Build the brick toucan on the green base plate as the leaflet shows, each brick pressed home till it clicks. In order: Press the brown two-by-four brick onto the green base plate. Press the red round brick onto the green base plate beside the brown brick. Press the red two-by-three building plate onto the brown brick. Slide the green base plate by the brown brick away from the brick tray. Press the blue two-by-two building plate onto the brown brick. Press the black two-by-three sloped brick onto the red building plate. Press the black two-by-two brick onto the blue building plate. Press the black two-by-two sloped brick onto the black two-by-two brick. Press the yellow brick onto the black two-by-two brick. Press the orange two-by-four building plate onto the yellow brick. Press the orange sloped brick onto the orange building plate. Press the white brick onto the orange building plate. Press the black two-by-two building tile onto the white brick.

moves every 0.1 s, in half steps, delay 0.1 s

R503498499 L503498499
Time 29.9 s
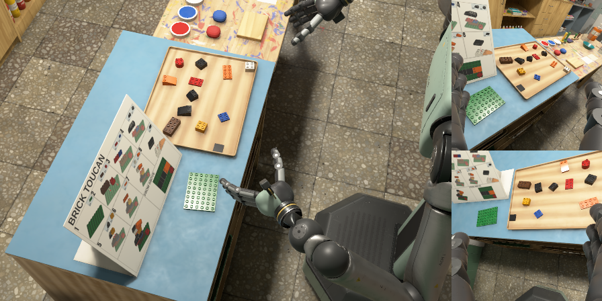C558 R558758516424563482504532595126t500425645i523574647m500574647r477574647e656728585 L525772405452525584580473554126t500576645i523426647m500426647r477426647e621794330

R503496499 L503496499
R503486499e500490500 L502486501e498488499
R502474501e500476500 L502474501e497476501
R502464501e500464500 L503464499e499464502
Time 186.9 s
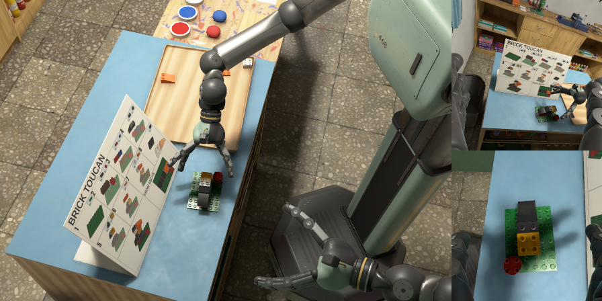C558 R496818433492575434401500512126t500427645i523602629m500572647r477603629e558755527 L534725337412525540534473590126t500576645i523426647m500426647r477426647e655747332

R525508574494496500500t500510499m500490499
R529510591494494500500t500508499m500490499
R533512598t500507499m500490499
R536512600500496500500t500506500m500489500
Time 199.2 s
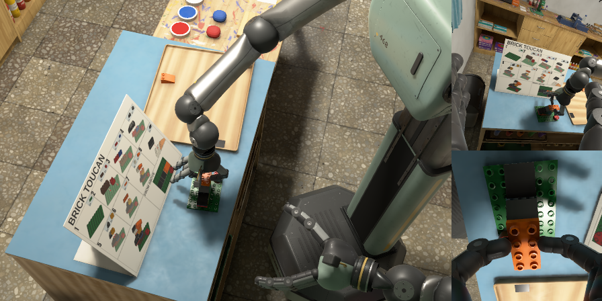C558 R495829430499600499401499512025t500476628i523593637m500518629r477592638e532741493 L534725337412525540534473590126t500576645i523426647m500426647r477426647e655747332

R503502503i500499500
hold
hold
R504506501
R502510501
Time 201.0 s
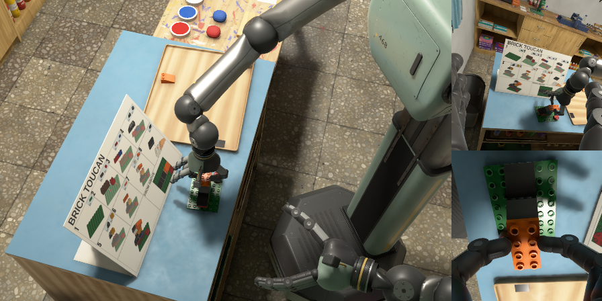C558 R494829430499600500401499512024t500476629i523592637m500518629r477592637e532741493 L534725337412525540534473590126t500576645i523426647m500426647r477426647e655747332

Rm500501500
R503498503t500498500
Rt500498500m500502500
R501494503t500496500m500504500
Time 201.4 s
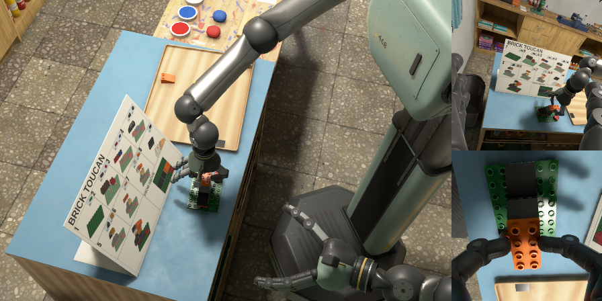C558 R495829430499600500401499512026t500475629i523592637m500519629r477592637e532741493 L534725337412525540534473590126t500576645i523426647m500426647r477426647e655747332

R501490503t500493500i500504498m500510500r500503498
R499484502t500492500i500507495m500514501r500507495
R501472503t500495500i500508494m500514501r500508494
R500456500i500506495m500511501r500507495e483482500
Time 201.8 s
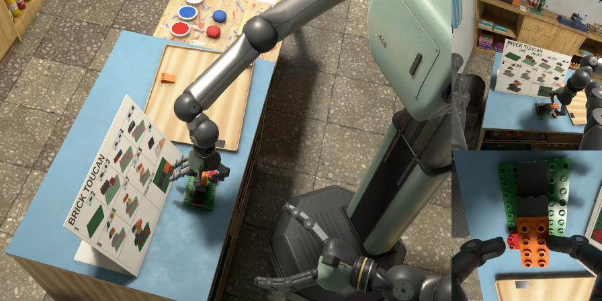C558 R495826430499600500401499512043t500468629i523597634m500529630r477596634e532741493 L534725337412525540534473590126t500576645i523426647m500426647r477426647e655747332

R500450500r500505496e461456506
R502452501i500503498e453442512
R502470505m500500499e469460507
Rm500498499
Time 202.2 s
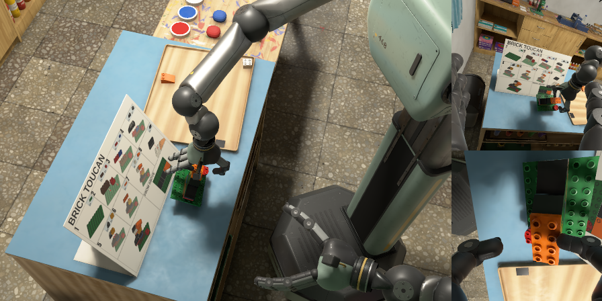C558 R495817430499600500401499512053t500467629i523603629m500537631r477602630e525733495 L534725337412525540534473590126t500576645i523426647m500426647r477426647e655747332

Rm500497499
Ri500502498m500496500
Ri500502498m500495500
hold
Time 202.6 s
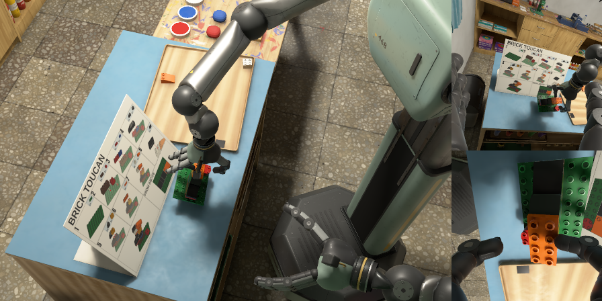C558 R495816430499600500401499512050t500467629i523601631m500535630r477602630e524732496 L534725337412525540534473590126t500576645i523426647m500426647r477426647e655747332

Rm500496500
Rm500497500
hold
hold
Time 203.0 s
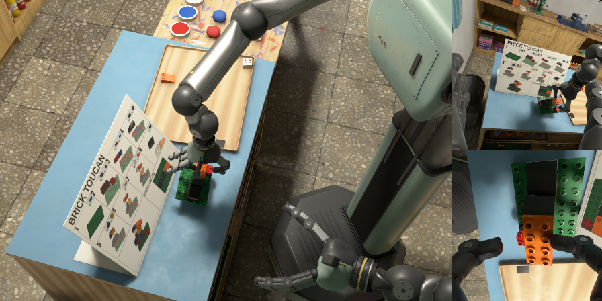C558 R495816430499600500401499512046t500467629i523601631m500531631r477602630e524732496 L534725337412525540534473590126t500576645i523426647m500426647r477426647e655747332

hold
hold
R503502503
R506508502e496494499
R508514501e496492499
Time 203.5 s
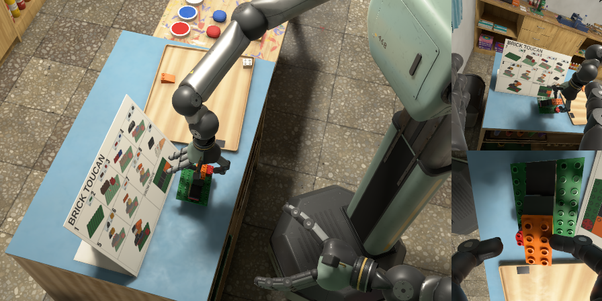C558 R495817430499600500401500512045t500467629i523601631m500530631r477602630e524732496 L534725337412525540534473590126t500576645i523426647m500426647r477426647e655747332

R508514501e499496497
R512518502m500500499e503504497
R510518502
R510516502m500501499
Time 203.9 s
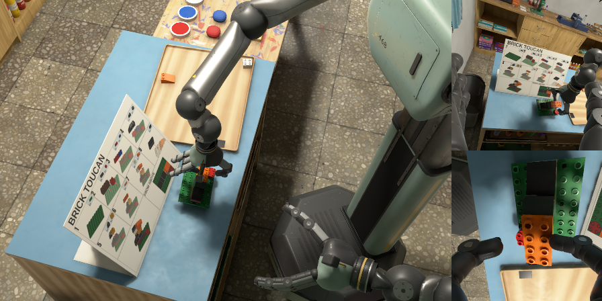C558 R497821430500600500401500512045t500467629i523601631m500530631r477602630e524731496 L534725337412525540534473590126t500576645i523426647m500426647r477426647e655747332

R508514501m500501500
R506510502
R504506501
R497506503
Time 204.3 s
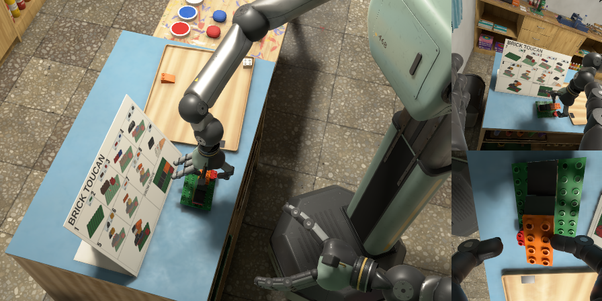C558 R498824430499600500401499512046t500467629i523601631m500531631r477602630e525733495 L534725337412525540534473590126t500576645i523426647m500426647r477426647e655747332

R492506505
R487506506
R485506505
R488508504
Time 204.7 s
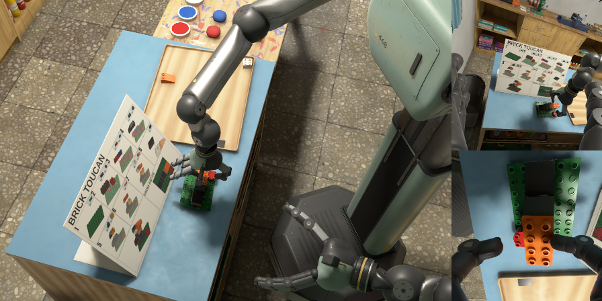C558 R496826430500600500401500512046t500467629i523601631m500531630r477602630e525733495 L534725337412525540534473590126t500576645i523426647m500426647r477426647e655747332

R488508504
R490506505
R492504503
R497502503
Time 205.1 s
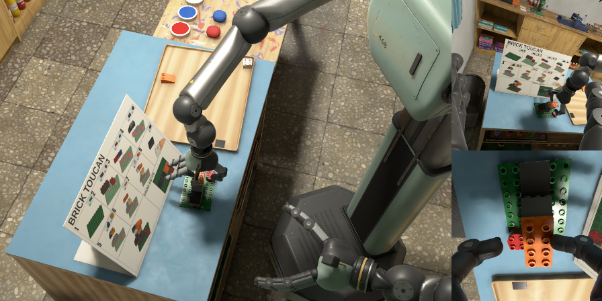C558 R493828431500600500401500512046t500467629i523601631m500531630r477602630e525733493 L534725337412525540534473590126t500576645i523426647m500426647r477426647e655747332

R499502502
hold
hold
Rm500500501
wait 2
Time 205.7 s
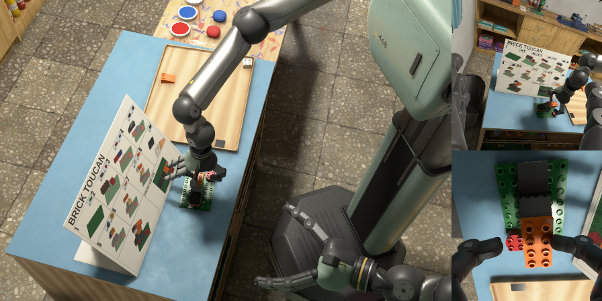C558 R492828431499600500401499512046t500467629i523601631m500531630r477602630e525733493 L534725337412525540534473590126t500576645i523426647m500426647r477426647e655747332

hold
R501502503501500509500
R501504503504500519500
R503506503503500527500m500501501
R501508503503500531500
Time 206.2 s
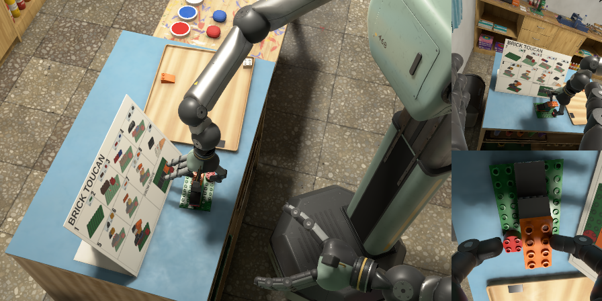C558 R492829430490600501401490512046t500467629i523601631m500530631r477602630e526734495 L534725337412525540534473590126t500576645i523426647m500426647r477426647e655747332

R500510504504500534500
R499508502503500536500
R499508504504500534500
R499506502504500529500
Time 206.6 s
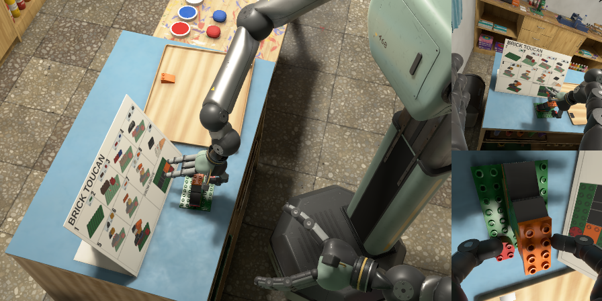C558 R491831431469595503406469511047t500467629i523601631m500531631r477602630e528737500 L534725337412525540534473590126t500576645i523426647m500426647r477426647e655747332

R499502502502500518500m500500499
R497498503
R494496504
R494496504e491492495
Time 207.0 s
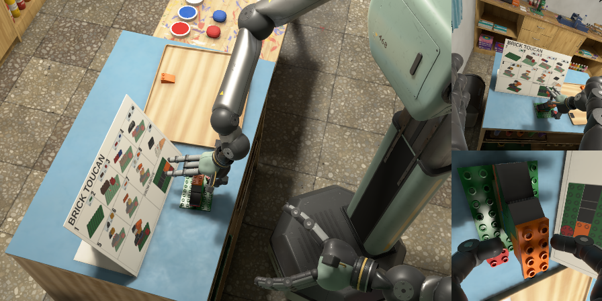C558 R490831431456590505411456511047t500467629i523601631m500531631r477602630e529737501 L534725337412525540534473590126t500576645i523426647m500426647r477426647e655747332

R495496502
R497496501
hold
hold
hold
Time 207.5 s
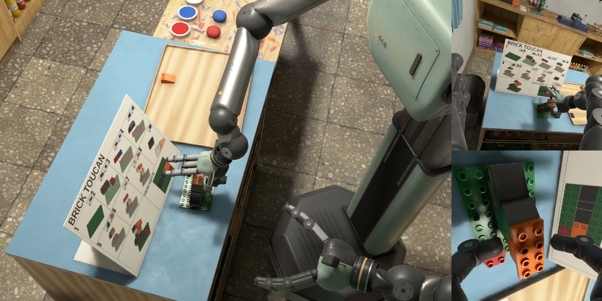C558 R489831431456590505411456511047t500467629i523601631m500531630r477602630e528736500 L534725337412525540534473590126t500576645i523426647m500426647r477426647e655747332

hold
R502498505
hold
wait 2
R502490501
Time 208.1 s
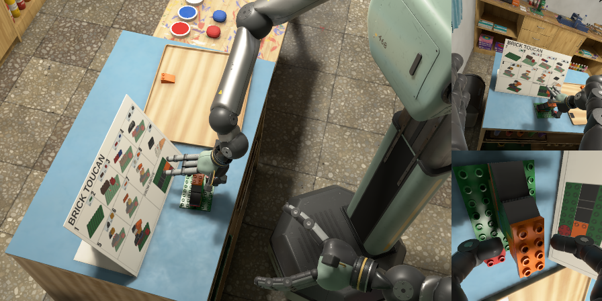C558 R489831431456590505411456511047t500467629i523601631m500531630r477602630e528736501 L534725337412525540534473590126t500576645i523426647m500426647r477426647e655747332

R504478501e506506507
R504464501
R505458504499500497500
R506462507492502486500
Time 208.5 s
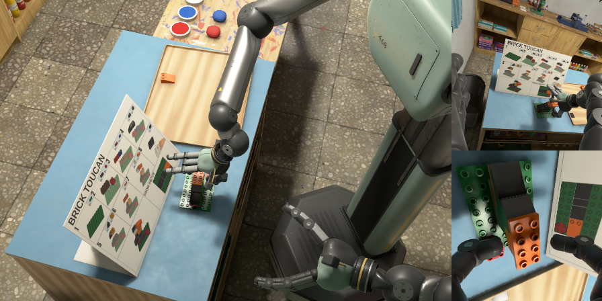C558 R490827431456590505411456511047t500467629i523601631m500531630r477602630e529737502 L534725337412525540534473590126t500576645i523426647m500426647r477426647e655747332

R507468509486504475500
R506470513484504468500
R506470513483504468500
R506470511483506468500
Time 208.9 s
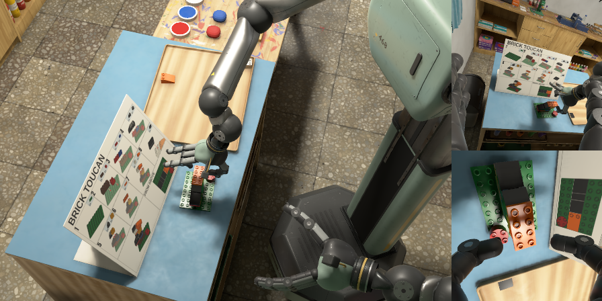C558 R491819433471596498405471516047t500467629i523601631m500531630r477602630e528736507 L534725337412525540534473590126t500576645i523426647m500426647r477426647e655747332

R508472512484504470500
R505482508490502481500
R502494505
R502498501
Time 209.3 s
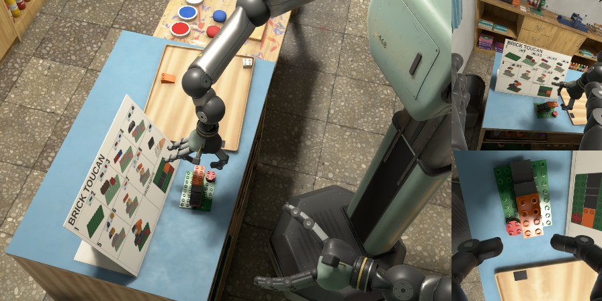C558 R493814434490599488402492520047t500467629i523601631m500531630r477602630e527734511 L534725337412525540534473590126t500576645i523426647m500426647r477426647e655747332

R502498501500500500500
hold
Rt500496506m500505506
Rt500483515m500518514
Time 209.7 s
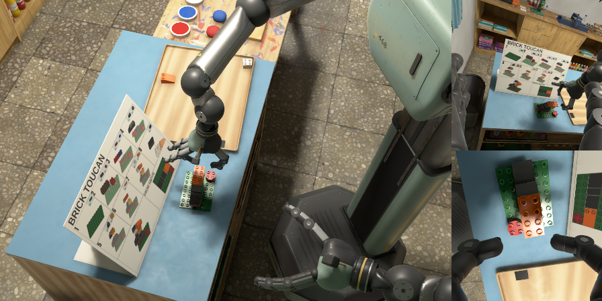C558 R493814434490599488402493521047t500467629i523601631m500531631r477602630e527734510 L534725337412525540534473590126t500576645i523426647m500426647r477426647e655747332

Rt500468517m500533516
Rt500463511m500535510
Rt500473503
Rt500485498m500511499
